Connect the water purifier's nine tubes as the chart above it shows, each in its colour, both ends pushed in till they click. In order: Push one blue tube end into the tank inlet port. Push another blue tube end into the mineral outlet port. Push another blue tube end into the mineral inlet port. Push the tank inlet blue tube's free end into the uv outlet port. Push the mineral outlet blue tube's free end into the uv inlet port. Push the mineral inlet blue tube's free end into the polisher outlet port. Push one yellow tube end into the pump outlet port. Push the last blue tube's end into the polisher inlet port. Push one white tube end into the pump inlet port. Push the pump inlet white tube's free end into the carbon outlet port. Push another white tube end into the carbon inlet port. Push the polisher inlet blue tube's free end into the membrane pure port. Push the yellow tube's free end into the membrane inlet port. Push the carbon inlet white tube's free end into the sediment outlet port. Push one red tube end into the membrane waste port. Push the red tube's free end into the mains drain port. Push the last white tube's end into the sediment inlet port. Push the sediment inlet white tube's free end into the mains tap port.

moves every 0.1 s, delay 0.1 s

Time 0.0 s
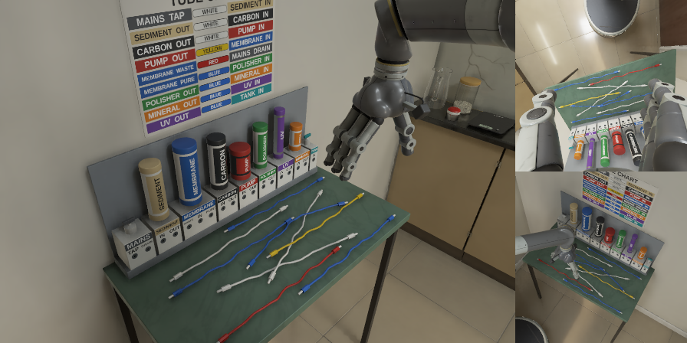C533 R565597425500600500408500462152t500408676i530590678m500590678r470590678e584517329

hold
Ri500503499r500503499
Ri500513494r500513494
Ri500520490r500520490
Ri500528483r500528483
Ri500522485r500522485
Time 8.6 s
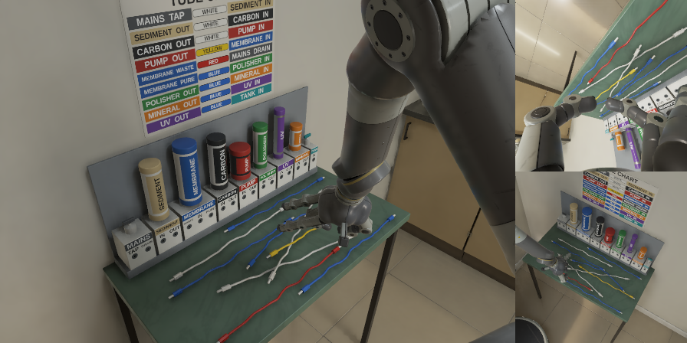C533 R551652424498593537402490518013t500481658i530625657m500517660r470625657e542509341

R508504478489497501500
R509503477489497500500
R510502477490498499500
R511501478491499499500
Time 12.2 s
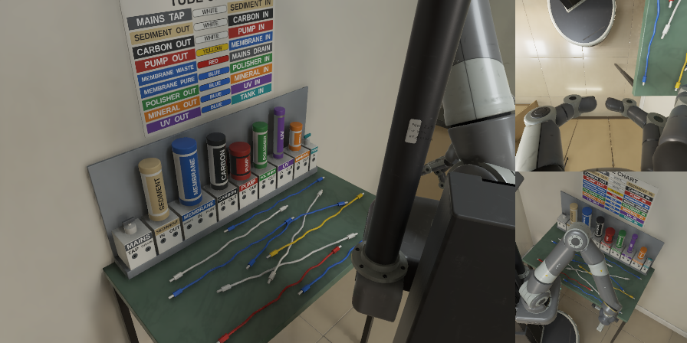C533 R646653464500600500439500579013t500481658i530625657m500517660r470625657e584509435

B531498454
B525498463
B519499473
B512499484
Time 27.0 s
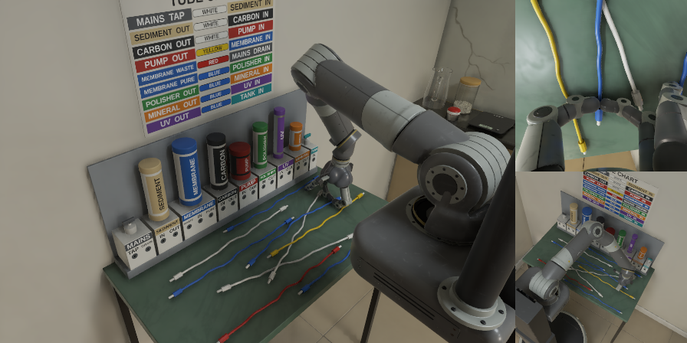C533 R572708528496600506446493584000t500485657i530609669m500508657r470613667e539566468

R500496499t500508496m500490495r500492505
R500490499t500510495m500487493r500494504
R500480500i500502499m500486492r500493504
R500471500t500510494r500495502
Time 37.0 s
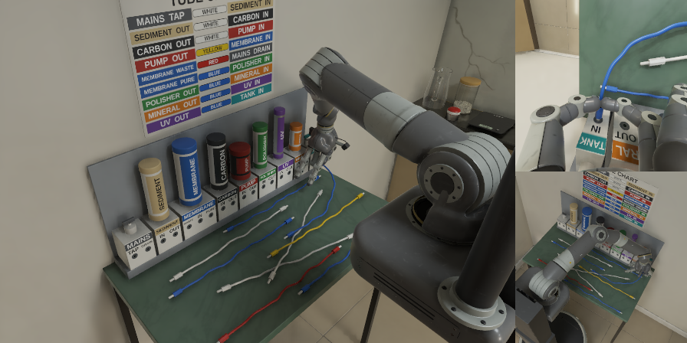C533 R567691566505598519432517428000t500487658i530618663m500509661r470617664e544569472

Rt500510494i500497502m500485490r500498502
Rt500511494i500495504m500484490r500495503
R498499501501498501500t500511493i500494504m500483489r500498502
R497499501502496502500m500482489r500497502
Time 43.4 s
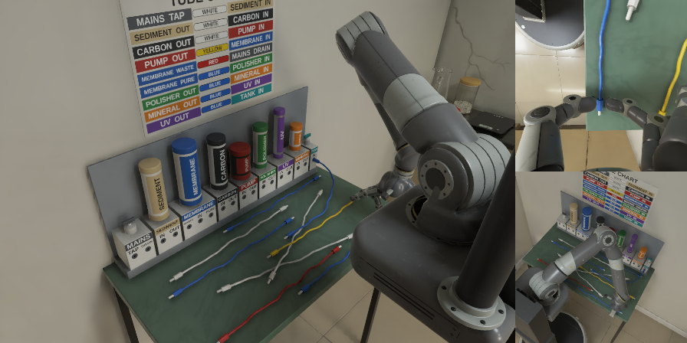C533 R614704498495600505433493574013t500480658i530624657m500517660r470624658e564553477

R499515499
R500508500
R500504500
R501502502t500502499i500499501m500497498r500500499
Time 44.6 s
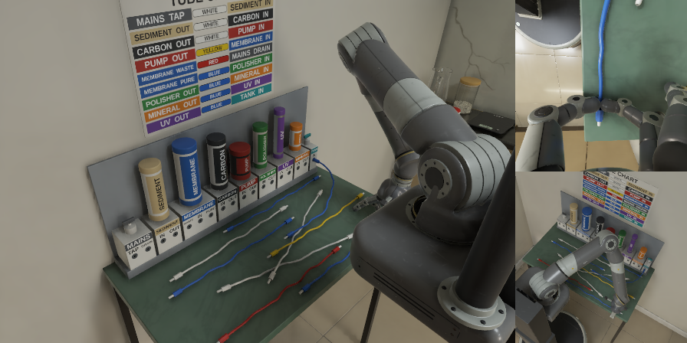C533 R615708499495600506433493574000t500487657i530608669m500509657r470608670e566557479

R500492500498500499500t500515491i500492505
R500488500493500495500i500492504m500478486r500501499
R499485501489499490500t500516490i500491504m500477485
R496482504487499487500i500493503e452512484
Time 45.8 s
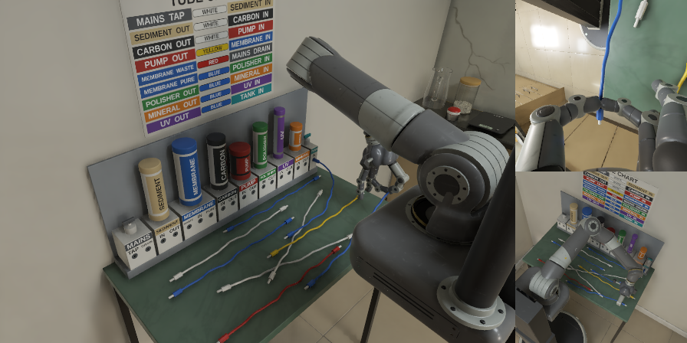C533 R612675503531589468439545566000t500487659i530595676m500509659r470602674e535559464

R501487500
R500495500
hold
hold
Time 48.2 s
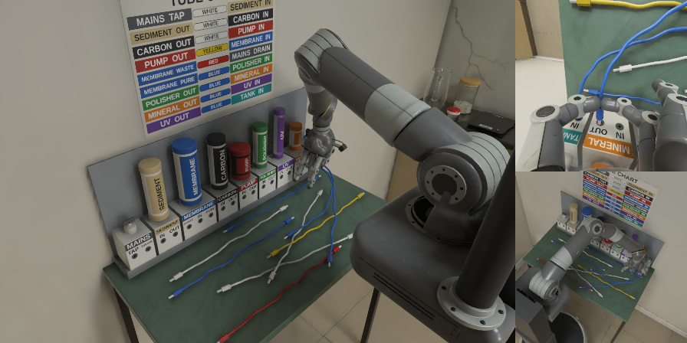C533 R562688554507598516431517430000t500487659i530595676m500509659r470602674e540558467

hold
hold
hold
hold
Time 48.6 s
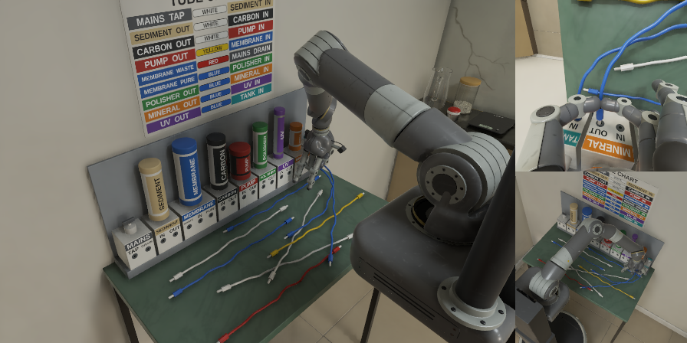C533 R562688554507598517431517430000t500487659i530595676m500509659r470602674e540559467

R497503502
R495506504
R496506504
R498503503
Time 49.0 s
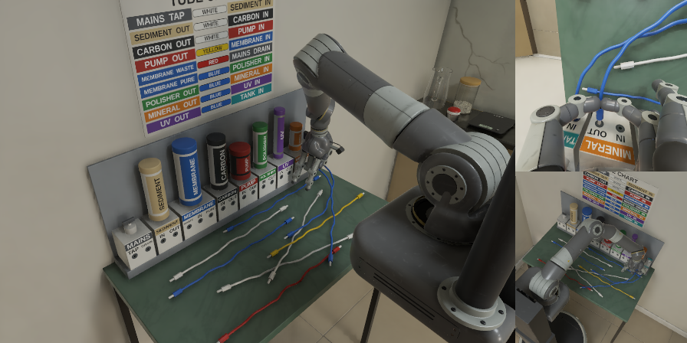C533 R560690555507598517431517430000t500487659i530595676m500509659r470602674e539560467

R499502502
R499502502
R497501502
R496499503
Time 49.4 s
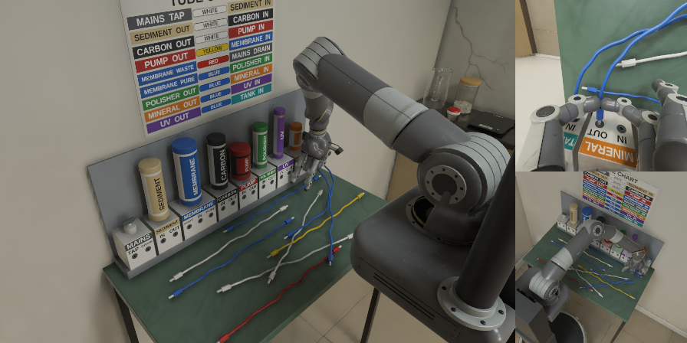C533 R560691556507598517431517430000t500487659i530595676m500509659r470602674e539562468

R495497502
R496497501
R497498501
hold
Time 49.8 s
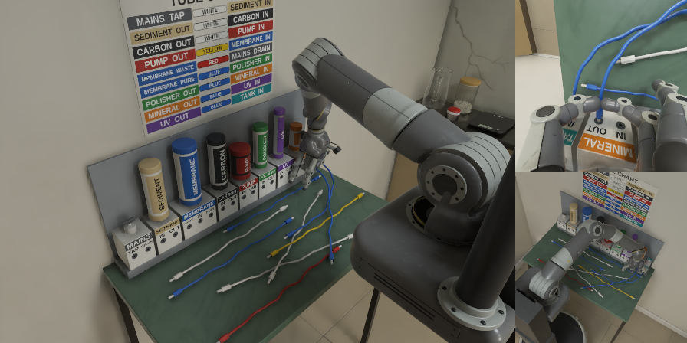C533 R558690557507598517431517430000t500487659i530595676m500509659r470602674e539563467

hold
R496499503501498502500
R494498504502496503500
R493498506503496503500t500516489m500477485
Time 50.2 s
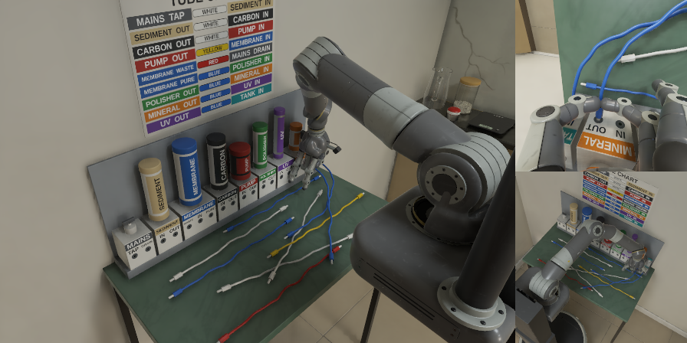C533 R557690557505598518432517429000t500487659i530595676m500509659r470602674e539562468

R492498508503496502500t500515490i500502500m500479487r500506496e506495503
R490498508i500502499m500479486r500507496
R489498508t500516489i500502499m500478485
R488498507m500477485
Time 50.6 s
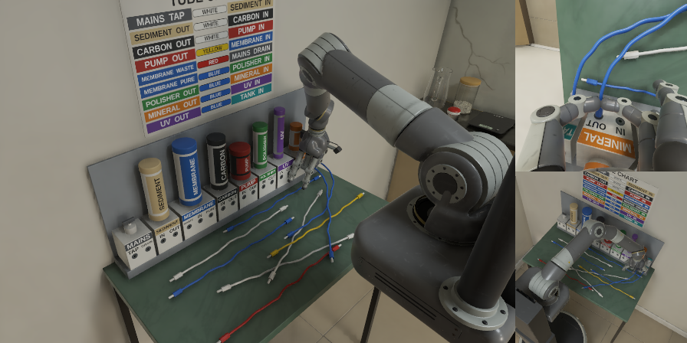C533 R556690559503598520434517426000t500487659i530596675m500509659r470606672e542560469

Rm500477484
R495498503t500517488i500499501m500476483r500499500
R498499501
R500499499500499501500i500498501r500497502
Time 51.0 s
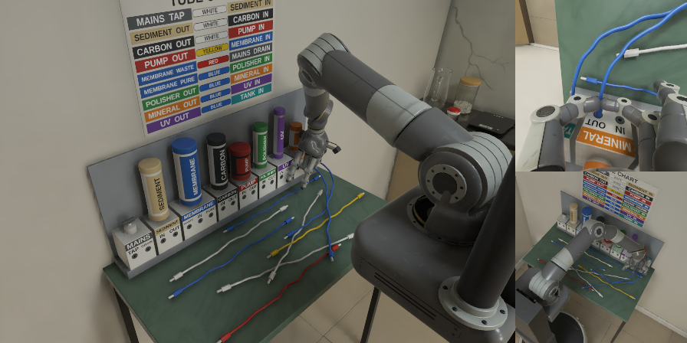C533 R556690559503598521434517426000t500487659i530597675m500509659r470608670e541561469

R502499498r500494503
R502499498
Rr500497502
Rr500496502
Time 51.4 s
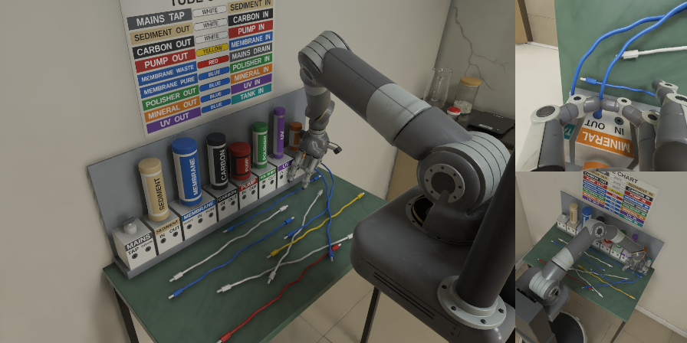C533 R556690558502598521435517426000t500487659i530595676m500509659r470601673e542559469

Rt500518488
Rt500517488r500499500
R500500499t500512491i500508496m500483488r500508496
Rt500502496i500520489m500497496r500516490
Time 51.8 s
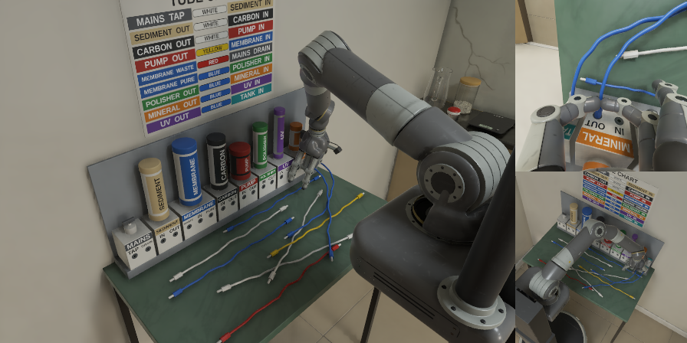C533 R556690558502598520435517426000t500487659i530595676m500509660r470599674e542559469

Rt500494498i500522487m500507500r500520486
R501499498t500493499i500519487m500509501r500516488
R502497497t500493500i500513490m500509502r500512490
R502494495t500497501i500508493m500504501
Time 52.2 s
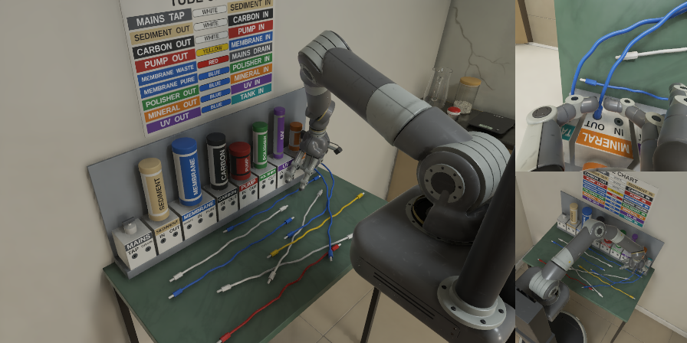C533 R557690557502598520435517426011t500482658i530621661m500516660r470622660e542559469

R505486488500499500500
R507479477500496500500
R500479461498486500500
R491485449496476500500i500503497
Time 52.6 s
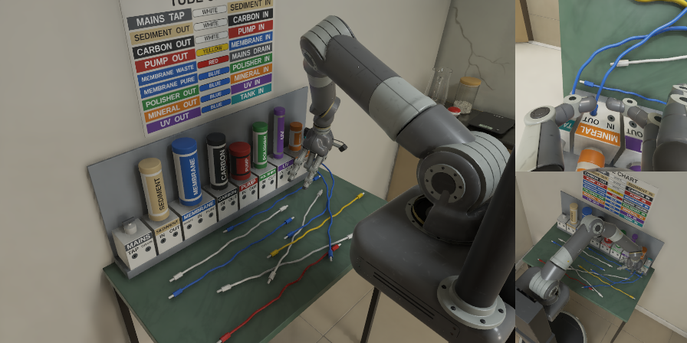C533 R558682547499598520443516419013t500481658i530620661m500518660r470625657e543546464

R483493446495471499500i500503497
R479500447495468498500i500503497e506474486
R477503448495467498500i500503497
R477504449494468498500i500503497
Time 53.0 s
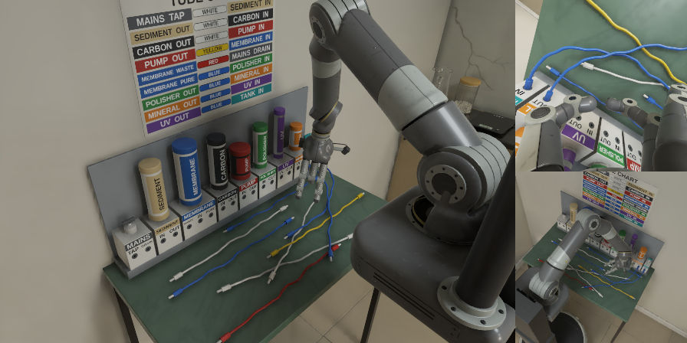C533 R551681526494599513481512403013t500481658i530618663m500518660r470625657e545535458

R476505448495468497500i500503497
R476506448496467497500
R477507449496467496500m500499500
R478508451496469496500
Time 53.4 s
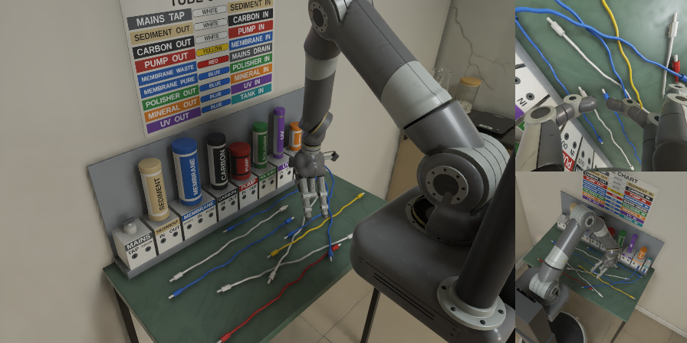C533 R540683503495600504531506405013t500481658i530616664m500518660r470625657e544529452

R481507459497475497500
R486505469499481497500e491497489
R491503480499487498500i500506495
R495502487499492499500
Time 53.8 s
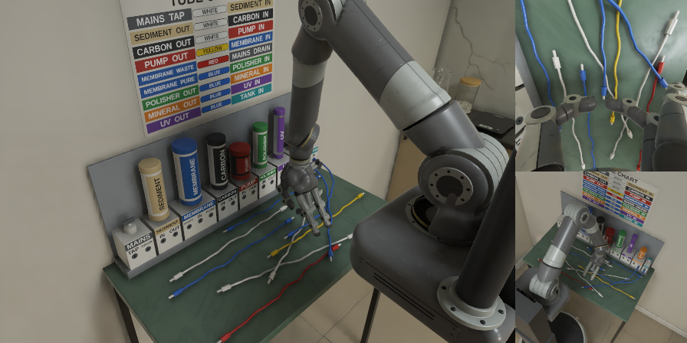C533 R533686486499600500563501422013t500481658i530616665m500517660r470625657e539527446

R498501494
R499500499500499500500i500505496
Ri500505496
Ri500505496
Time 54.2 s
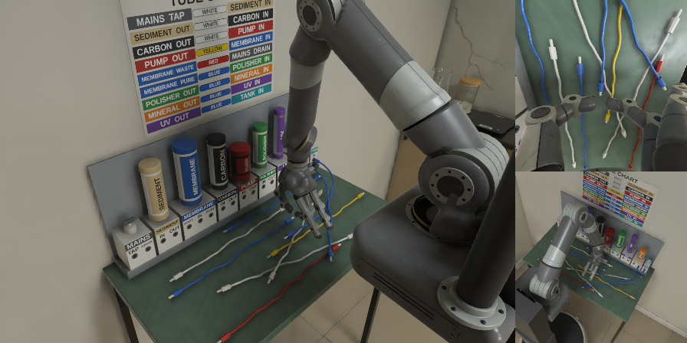C533 R532686484500600500567500426013t500481658i530620662m500517660r470625657e538527444

Ri500504496
hold
Ri500503497
hold
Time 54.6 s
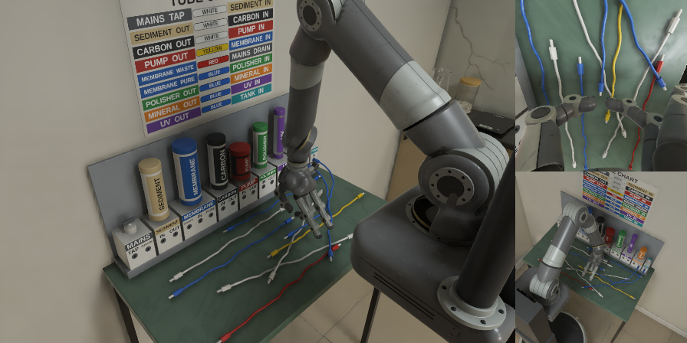C533 R532686484500600500567500425013t500481658i530621660m500517660r470625657e538527444

R500502500t500496500i500503497m500504500
R500512499498501498500i500504496
R500524499496502496500
R500534499495503495500
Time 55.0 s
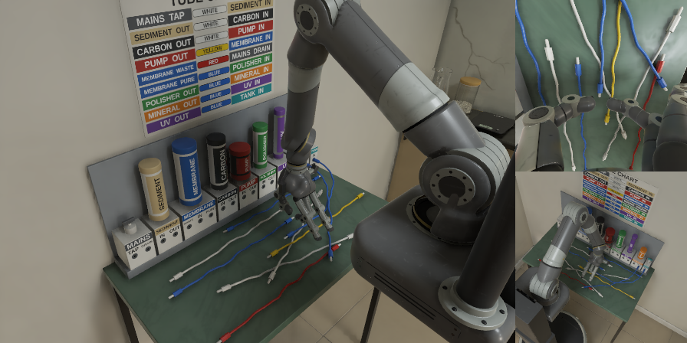C533 R532692484503600497565496424019t500478658i530621660m500520660r470625657e534532446

R500537499495503496500
R500530499497502498500
R500519500
R501511499500500500500
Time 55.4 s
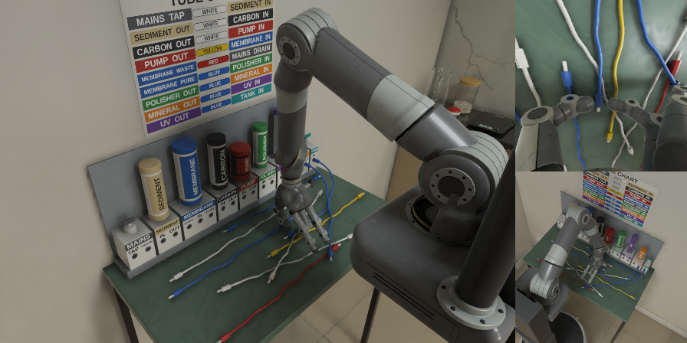C533 R532704483507599491563489423020t500477658i530621660m500521660r470625657e529544450

R501506499
R503502496
R506500492
R510500488
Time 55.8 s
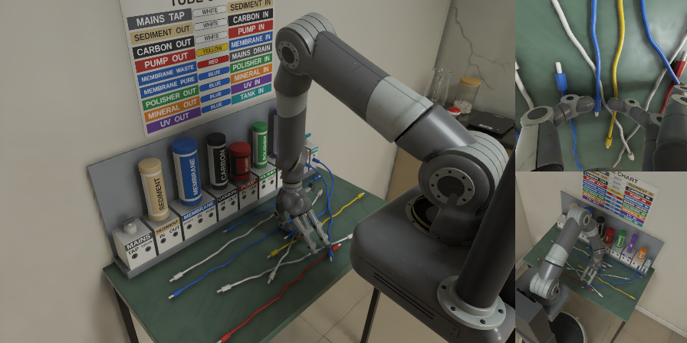C533 R533706482507599492563489423020t500477658i530621660m500521660r470625657e528546451

R512500486
R512500485
R512499485t500500499
R510499488
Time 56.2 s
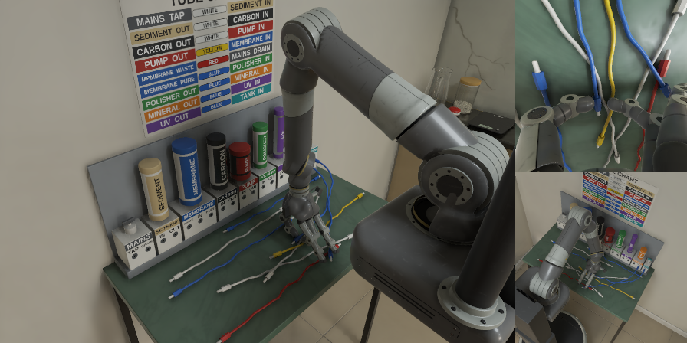C533 R538706476506599492563490423020t500477658i530621660m500521660r470625657e531544452

R507500491
R504501495
R502500498
R499500502
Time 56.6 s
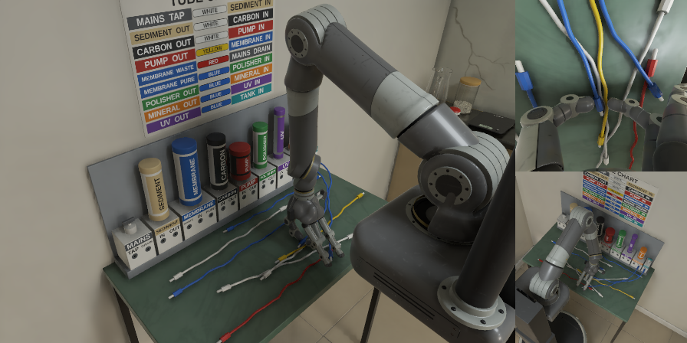C533 R541706473506599492563490423020t500477657i530621660m500521660r470625657e533542453

R496500506500499500500
R493500509500498500500t500500501
R491500510500498500500
R490500511500498500500
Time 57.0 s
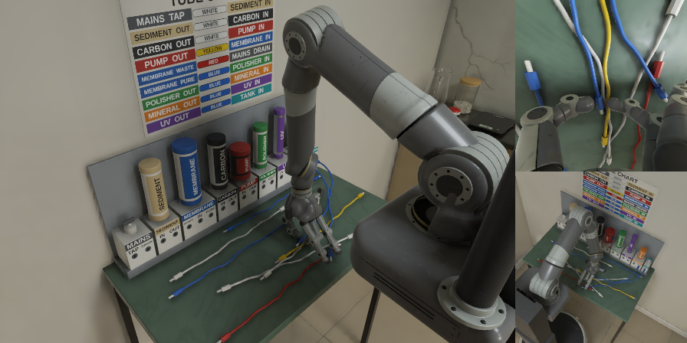C533 R539706476507599492564489424021t500477658i530621660m500521660r470625657e532543453

R491500511500498500500e496504498
R491500512500498500500e497504499
R491500511500498500500e496504499
R492500509e496502498
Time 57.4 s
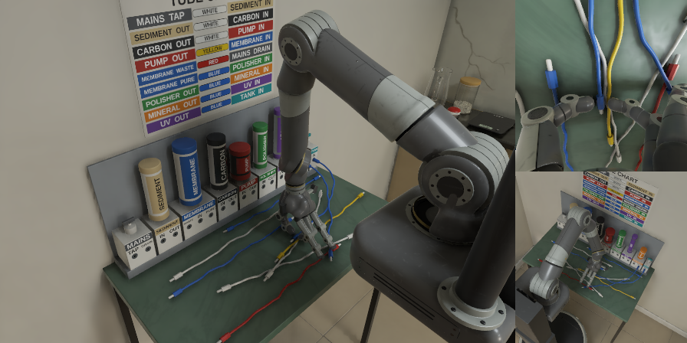C533 R534706480507599492567489426021t500477658i530621660m500521660r470625657e530545452

R496500506500499500500e499502500
R505500505
R513499505t500501499i500503497m500499499
R514498505t500501500i500505496m500499500
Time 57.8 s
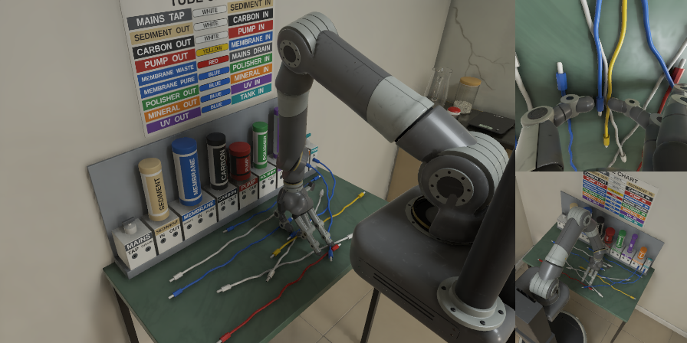C533 R534706483507599492567489427021t500477658i530621660m500521660r470625657e529546452

R510498504499500499500
R505499502i500504496
Ri500501499
hold
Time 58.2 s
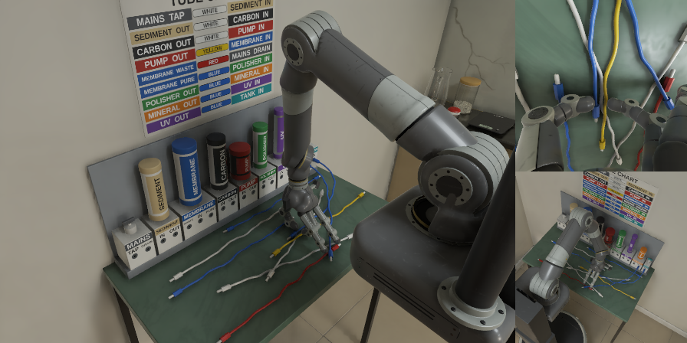C533 R538706485508599491567488427019t500478658i530625657m500520660r470625657e531546454

hold
hold
R499484500500502500500t500503500m500497500
R499470501500506500500t500503498i500498502m500495498r500498502
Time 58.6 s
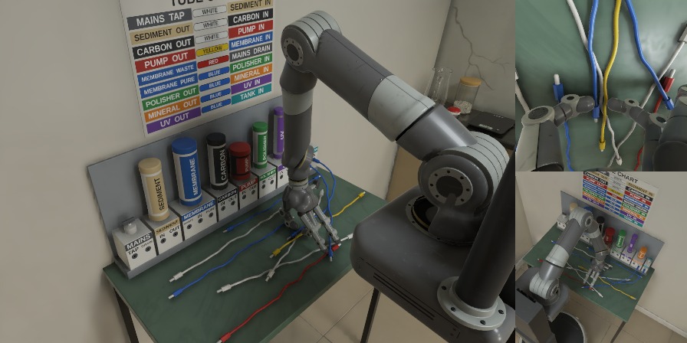C533 R538705484508599491567488427019t500478658i530625657m500520660r470625657e531546453

R498470502501516500500t500503500i500499500m500497500r500500501
R498479503501526500500t500503498i500498502m500495497r500498502
R497487504500531500500t500501501i500501499m500500501r500500499
R496491505501532501500t500502499i500499501m500496499r500499501
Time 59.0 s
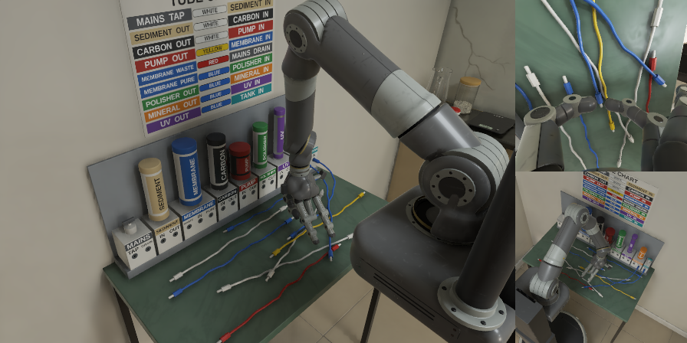C533 R537694486505599490543489410011t500481657i530624658m500515658r470623659e532537448

R496493505501531501500t500500501i500500499m500502502r500505496
R497494503501531500500i500502498r500505496e501497499
R497495504501531500500i500505496r500503497
R497496504501531500500i500503497r500501499
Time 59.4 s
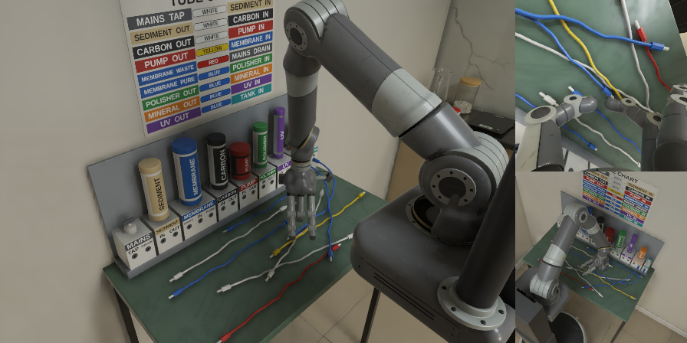C533 R535691487500600491495491401011t500481658i530621660m500516660r470624657e532535446

R497497504501531499500i500503497
R496497504501531499500
R496497504501531500500
R497497504501531500500
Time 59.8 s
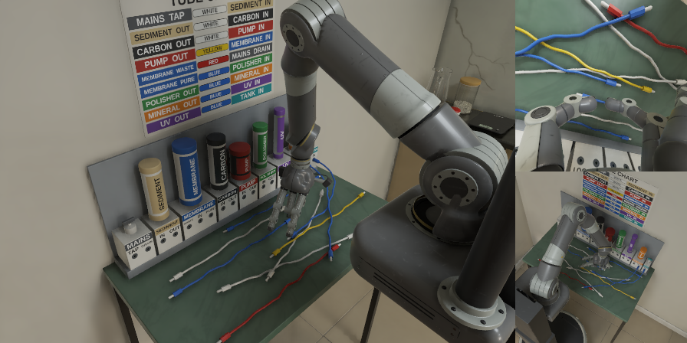C533 R534689489497600493449493414012t500481658i530624657m500517660r470625657e530535444

R497498504501531499500
R497498504501531499500
R497498504501531499500
R497498504501531499500
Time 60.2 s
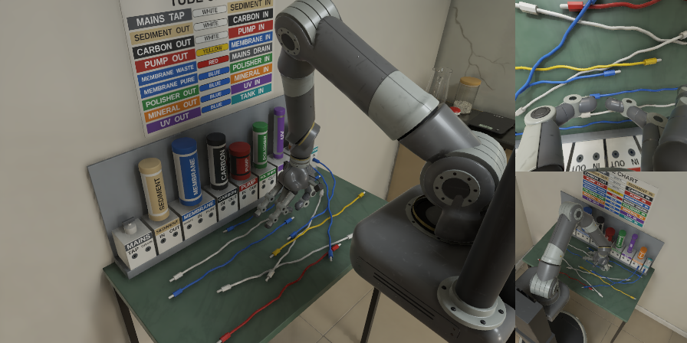C533 R532688491495600497412495454012t500481658i530624657m500517660r470625657e527536441

R497499504501531499500
R496499504500531498500
R497499504500531498500
R497499504500531499500
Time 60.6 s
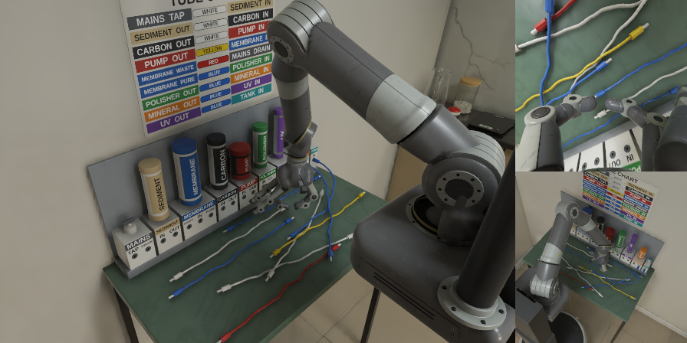C533 R531688493497600500400497494012t500481658i530625657m500517660r470625657e523537438

R497498504500531499500
R497499504500531499500
R497499504500531499500
R497499504499530499500
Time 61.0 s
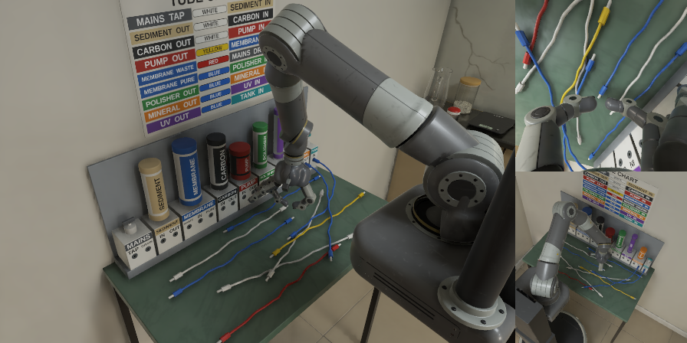C533 R530687495499600501409498542012t500481658i530625657m500517660r470625657e519540434

R498499503499525499500
R498499502499519499500
R499499502500513500500
R499500502500508500500
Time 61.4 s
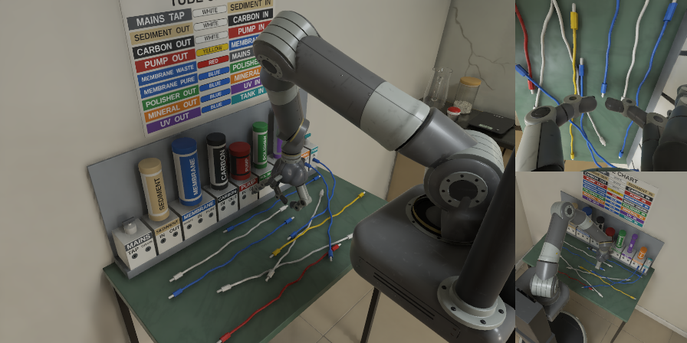C533 R529686496500600500429500571012t500481658i530625657m500517660r470625657e517543433

hold
hold
hold
hold
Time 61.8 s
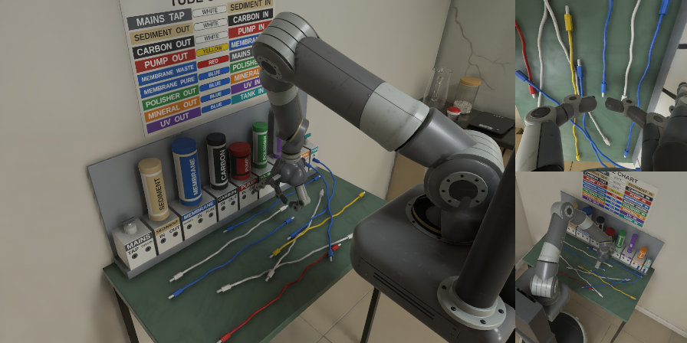C533 R528687497500600500433500574012t500481658i530625657m500517660r470625657e517543433

hold
R497509499
R494518497
R493525497
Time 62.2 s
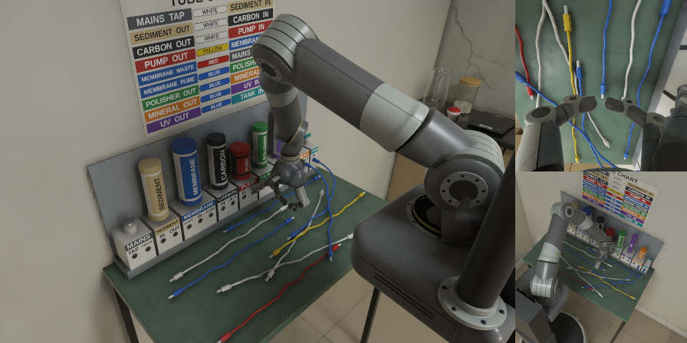C533 R528689496500600500432500574012t500481658i530625657m500517660r470625657e516544433

R492528497
R493531497
R494529498
R497523499
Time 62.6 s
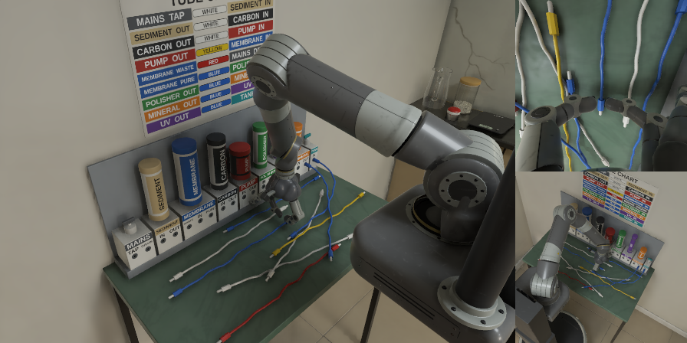C533 R524702495501600499433501574012t500481658i530625657m500517660r470625657e513553436

R499515500
R500510500500500500500
R500505501t500501500m500499500
R502502502t500502499i500498502m500496498r500498501
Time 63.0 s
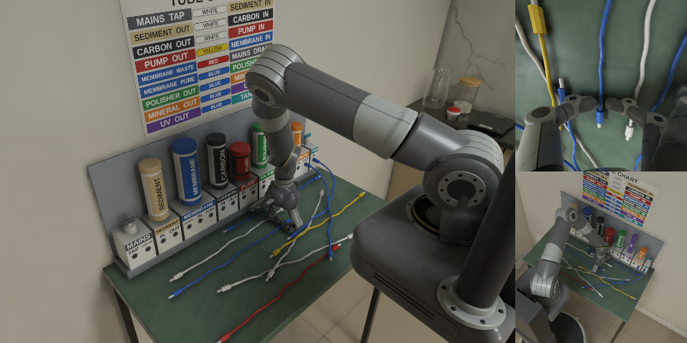C533 R524708495500600500433500574012t500481658i530624657m500517660r470624657e513559438

R503500503t500505497i500493506m500492496r500495504
R503500503t500510494i500493506m500484491r500493506
R503500502t500515492i500492506m500478487r500492506
R503500501t500514493i500492506m500481489r500492506
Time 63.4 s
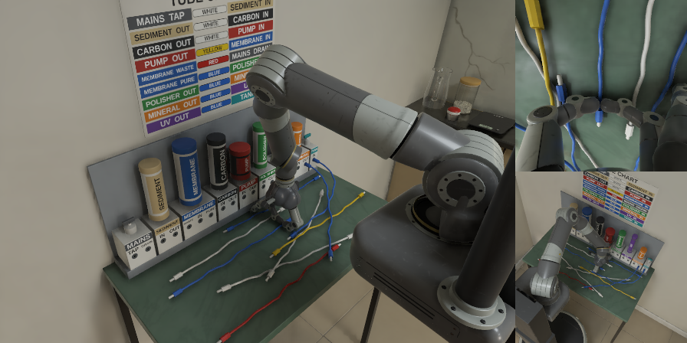C533 R525708496500600500433500574000t500485656i530620661m500509656r470620661e513559439

Ri500492506r500492506
R502501500t500515492i500492506m500480488r500492505
R502500500t500515491i500492505m500479487r500492505
R502496499t500516491i500492505m500478486r500492505
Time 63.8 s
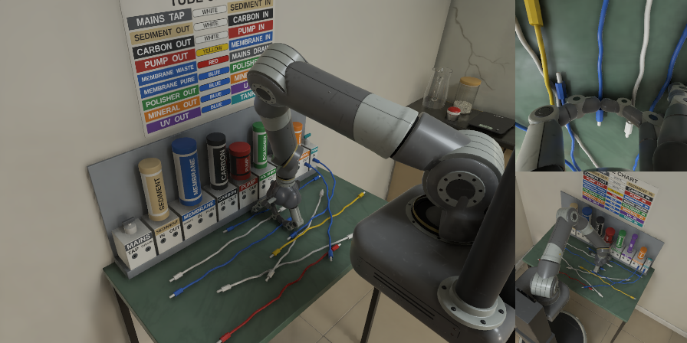C533 R525708497499600501432499574000t500487657i530615665m500509658r470614665e514559439

R501491499t500516490i500492505r500492505
R500481499i500492505m500477485r500492505
R500471500t500516489i500492505r500492505
R500471500i500492505r500492504
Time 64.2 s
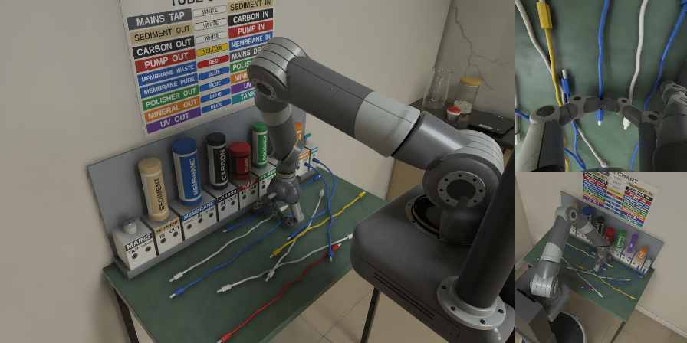C533 R525702496500600501433499574000t500487658i530605671m500509659r470605671e514555438

R500477500t500517489i500492504r500491504
R500488500r500493503
R500496500m500476484
Ri500497501
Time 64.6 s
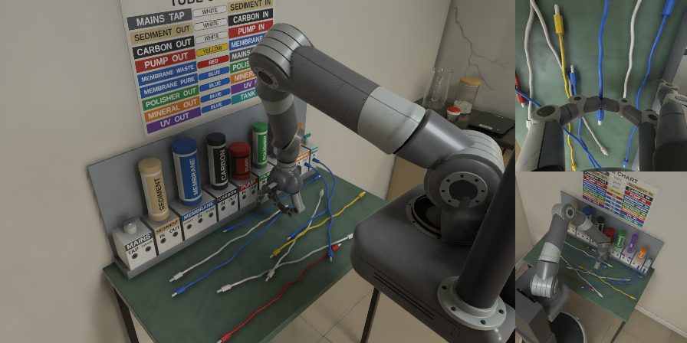C533 R525694496500600500433500574000t500488658i530597676m500509659r470595675e515548434

hold
R502498500500499500500
R509488502500492500500
R517477505500484500500
